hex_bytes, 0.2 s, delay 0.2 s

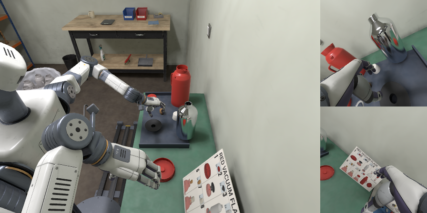R -77 463 254, 0 100 0, 100 0 5, 96, tips 15 -12 123, 21 106 124, 4 106 125, -13 107 122, -28 104 102. L -32 780 840, 16 98 7, -92 17 -34, 59, tips 15 -10 124, 24 -84 125, 6 -84 125, -10 -40 66, -22 -39 59. Base. Camera 1716, -1 65 76, 100 2 0

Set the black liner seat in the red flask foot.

7FE7FB8018008008000008008008008008008008008008008008008008008008007FB80389B81A7F87F1615800800800800800800800800800800800800800800800800800800
